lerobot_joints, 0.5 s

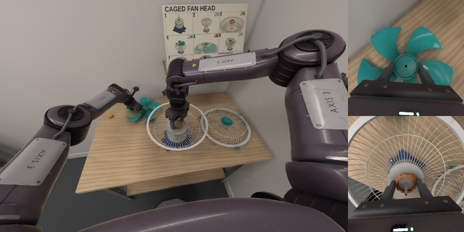R joints 112 24 -115 98 -72 17 127, 488 -93 159, 0 0 -100, 58 -82 0, 57. L joints 83 6 -126 26 -31 35 87, 748 111 36, 31 -37 -88, -77 -64 0, 65. Torso joints 744. Base. Head -10 49. Camera 134 -14 632, 65 -11 -76, -17 -99 0
{"right_j1.pos": 111.7, "right_j2.pos": 23.8, "right_j3.pos": -114.8, "right_j4.pos": 97.9, "right_j5.pos": -71.8, "right_j6.pos": 17.2, "right_j7.pos": 127.1, "right_grip.pos": 52, "left_j1.pos": 82.7, "left_j2.pos": 6.0, "left_j3.pos": -126.1, "left_j4.pos": 26.0, "left_j5.pos": -31.4, "left_j6.pos": 34.9, "left_j7.pos": 86.8, "left_grip.pos": 59, "t1.pos": 743.9, "forward.pos": 0.0, "left.pos": 0.0, "turn_left.pos": 0.0, "pan.pos": -9.9, "tilt.pos": 48.8}

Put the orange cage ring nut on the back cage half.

{"right_j1.pos": 109.4, "right_j2.pos": 24.6, "right_j3.pos": -111.8, "right_j4.pos": 97.3, "right_j5.pos": -74.4, "right_j6.pos": 15.2, "right_j7.pos": 160.4, "right_grip.pos": 64, "left_j1.pos": 82.8, "left_j2.pos": 6.0, "left_j3.pos": -126.1, "left_j4.pos": 26.1, "left_j5.pos": -31.4, "left_j6.pos": 34.7, "left_j7.pos": 86.8, "left_grip.pos": 50, "t1.pos": 743.1, "forward.pos": 0.0, "left.pos": 0.0, "turn_left.pos": 0.0, "pan.pos": -9.9, "tilt.pos": 48.8}
